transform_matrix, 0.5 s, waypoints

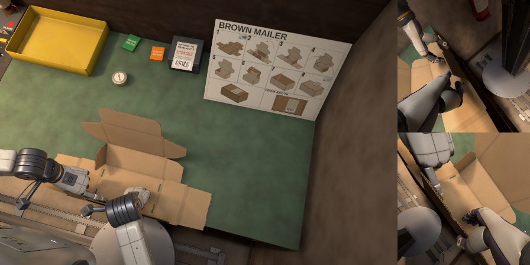R 220 -89 917, -41 -13 -90, 86 27 -43, 42, tips 17 37 123, 24 93 126, 4 95 125, -13 97 122, -28 97 106. L 247 123 908, 1 26 -97, 4 96 26, 0, tips 27 -84 88, 26 -146 93, 5 -40 64, -10 -38 59, -21 -38 54. Base. Camera 208 -291 1871, 32 7 -94, 25 -97 1
right matrix: -0.297 0.861 -0.414 0.220 0.955 0.268 -0.127 -0.089 0.002 -0.433 -0.901 0.917; gripper: 0.042; thumb: 0.017 0.037 0.123; index: 0.024 0.093 0.126; middle: 0.004 0.095 0.125; ring: -0.013 0.097 0.122; little: -0.028 0.097 0.106
left matrix: -0.999 0.041 0.011 0.247 0.043 0.965 0.260 0.123 0.000 0.260 -0.966 0.908; gripper: 0.000; thumb: 0.027 -0.084 0.088; index: 0.026 -0.146 0.093; middle: 0.005 -0.040 0.064; ring: -0.010 -0.038 0.059; little: -0.021 -0.038 0.054
base: 0.000 0.000 0.000

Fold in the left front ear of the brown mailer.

right matrix: -0.303 0.843 -0.445 0.217 0.953 0.269 -0.141 -0.089 0.001 -0.467 -0.884 0.910; gripper: 0.027; thumb: 0.016 0.043 0.120; index: 0.025 0.094 0.127; middle: 0.004 0.096 0.125; ring: -0.012 0.097 0.122
left matrix: -0.998 -0.064 -0.017 0.266 -0.067 0.963 0.260 0.184 -0.001 0.261 -0.965 0.907; thumb: 0.027 -0.083 0.088; index: 0.027 -0.141 0.100
base: 0.000 0.001 0.000
